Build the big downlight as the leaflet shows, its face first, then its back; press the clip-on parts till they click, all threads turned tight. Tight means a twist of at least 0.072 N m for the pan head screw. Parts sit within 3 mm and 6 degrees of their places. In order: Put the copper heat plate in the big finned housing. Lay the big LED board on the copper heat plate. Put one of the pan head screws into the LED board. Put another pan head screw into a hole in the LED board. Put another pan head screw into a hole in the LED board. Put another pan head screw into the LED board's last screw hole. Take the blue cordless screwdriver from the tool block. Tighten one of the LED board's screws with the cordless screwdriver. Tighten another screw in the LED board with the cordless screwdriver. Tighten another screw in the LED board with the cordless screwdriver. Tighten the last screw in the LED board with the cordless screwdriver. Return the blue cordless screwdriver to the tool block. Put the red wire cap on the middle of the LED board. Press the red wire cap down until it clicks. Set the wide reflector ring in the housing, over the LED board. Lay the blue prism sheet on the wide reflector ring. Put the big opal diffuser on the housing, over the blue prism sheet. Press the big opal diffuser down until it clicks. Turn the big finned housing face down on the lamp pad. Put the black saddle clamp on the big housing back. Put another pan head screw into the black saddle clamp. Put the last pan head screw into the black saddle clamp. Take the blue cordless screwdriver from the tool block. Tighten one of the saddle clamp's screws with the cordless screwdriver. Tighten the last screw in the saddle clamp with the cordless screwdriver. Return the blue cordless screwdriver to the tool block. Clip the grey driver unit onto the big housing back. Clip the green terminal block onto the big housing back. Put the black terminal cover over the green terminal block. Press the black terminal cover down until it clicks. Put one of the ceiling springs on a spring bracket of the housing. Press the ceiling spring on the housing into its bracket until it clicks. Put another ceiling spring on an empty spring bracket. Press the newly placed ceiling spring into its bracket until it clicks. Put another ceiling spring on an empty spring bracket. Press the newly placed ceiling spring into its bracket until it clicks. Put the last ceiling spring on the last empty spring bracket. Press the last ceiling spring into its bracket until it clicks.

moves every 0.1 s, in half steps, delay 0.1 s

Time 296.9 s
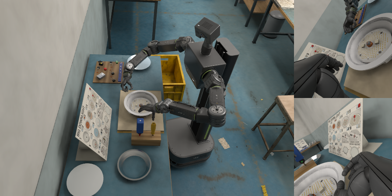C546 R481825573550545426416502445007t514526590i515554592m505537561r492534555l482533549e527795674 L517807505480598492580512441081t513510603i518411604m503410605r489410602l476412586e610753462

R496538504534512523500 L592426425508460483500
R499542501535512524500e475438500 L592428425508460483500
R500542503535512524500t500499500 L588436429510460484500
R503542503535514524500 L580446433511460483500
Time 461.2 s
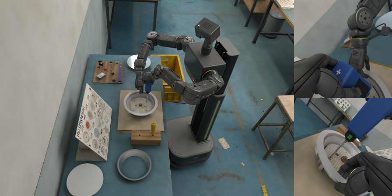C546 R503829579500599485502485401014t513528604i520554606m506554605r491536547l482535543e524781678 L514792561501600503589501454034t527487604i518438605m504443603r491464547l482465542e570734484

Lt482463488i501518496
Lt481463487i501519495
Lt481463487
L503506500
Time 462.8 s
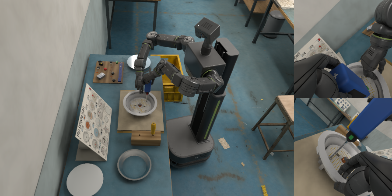C546 R503829579500599485502485401014t515528604i521554606m506554605r491536547l482535543e524780678 L513791562499600504600501507035t505486604i522439605m507438605r491464547l482465542e565727494

Ri496480492 L503496500499466499500t502465488e493462544
L503494500497470500500t504465489e497462542
L503492500497472500500t506465489e500460545
L503490500497476500500e503460542
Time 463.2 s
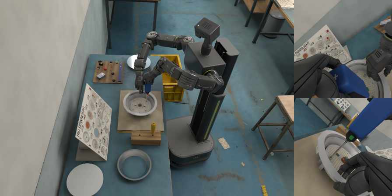C546 R503829579500599485502485401014t515528604i521554606m506554605r491536547l482535543e524780678 L513791562499600503596501526035t504486604i522440605m508438605r491464547l482465542e565720501

L503490500497480500500t507465488e506464537
L504492499t508464488m497518493e504476527
L503494500499494499500t511465489e501488516
L503494500500496500500e501496507
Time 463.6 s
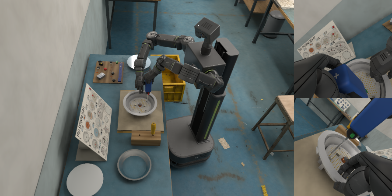C546 R503829579500599485502485401014t515528604i521554606m506554605r491536547l482535543e524780678 L513790562499600502594501535035t504486604i522440605m507437605r491464547l482465542e566716506

L503496500500498500500t512464488i497514496e500500503
hold
hold
L497486500500504500500t509463487
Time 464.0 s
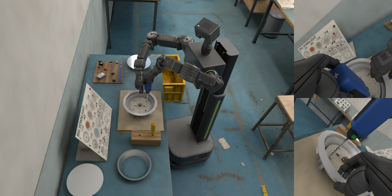C546 R503829579500599485502485401014t515528604i521554606m506554605r491536547l482535543e524780678 L513790562499600502593501536036t509487604i521439605m506438605r491464547l482465542e566715506

L492478500500510500500
L482478499501522501500
L475486497501532501500t507464487i497517495
L467492496501540501500
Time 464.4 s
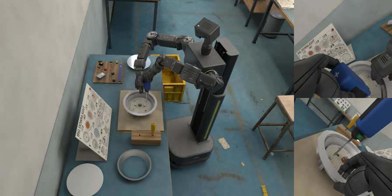C546 R503829579500599485502485401014t515528604i521554606m506554605r491536547l482535543e524781678 L511787562499600503597501526036t513487604i521438605m506438605r491464547l482465542e567716503

L463494497501544501500
L463494497500544500500e497526472
L463496497503544500500e497526475
L463496497503544500500
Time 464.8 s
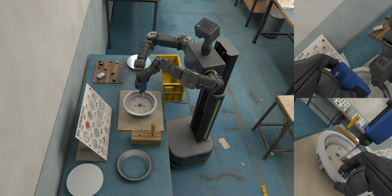C546 R503829579500599485502485401014t515528604i521554606m506554605r491536547l482535543e524780678 L504787562500600503600500500036t515487604i520437605m506439605r491464547l482465542e566721498

L463496497503544500500
L462494499501544501500
L462494499501544501500t502464487i499518495m499516494
L463494497501544501500
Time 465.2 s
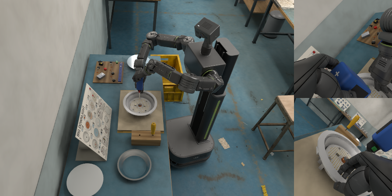C546 R503829579500599485502485401014t515528604i521554606m506554605r491536547l482535543e524780678 L497787561501600504597500475036t515487604i520437605m506439605r491464547l482465542e565726495

L465496499501542501500
L470500499501534501500
L479502499501526501500
L490502499
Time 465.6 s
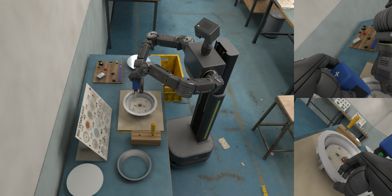C546 R503829579500599485502485401014t515528604i521554606m506554605r491536547l482535543e524780678 L492787561502600504589500455036t515487604i521438605m506439605r491464547l482465542e562732494

hold
Lt502464487
hold
hold
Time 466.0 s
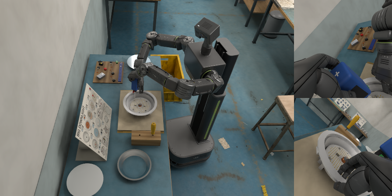C546 R503829579500599485502485401014t515528604i521554606m506554605r491536547l482535543e524780678 L491787561502600504588500452036t514487604i521438605m506439605r491464547l482465542e562734493

L500500503501500499500
L497506506504500499500
L497510506506500497500
L500514506
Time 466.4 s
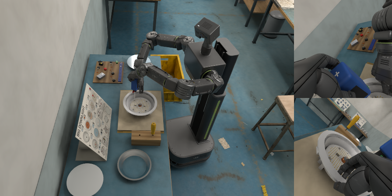C546 R503829579500599485502485401014t515528604i521554606m506554605r491536547l482535543e524780678 L490788562503600506588500452036t514487604i521438605m506438605r491464547l482465542e561735493

L503514503
L503514503
L504514501
L504516501
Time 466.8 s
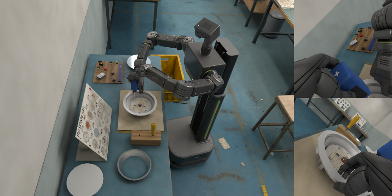C546 R503829579500599485502485401014t514528604i520554606m506554605r491536547l482535543e524780678 L490790562503600507588501452036t514486604i521438605m506438605r491464547l482465542e560736493

hold
hold
L501512499
hold
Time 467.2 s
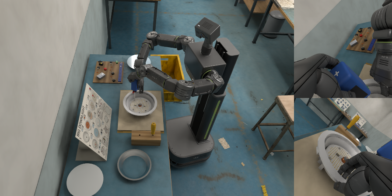C546 R503829579500599485502485401014t514528604i520554606m506554605r491536547l482535543e524780678 L490791562503600507588501452036t514487604i521438605m506439605r491464547l482465542e560736493

hold
hold
hold
hold
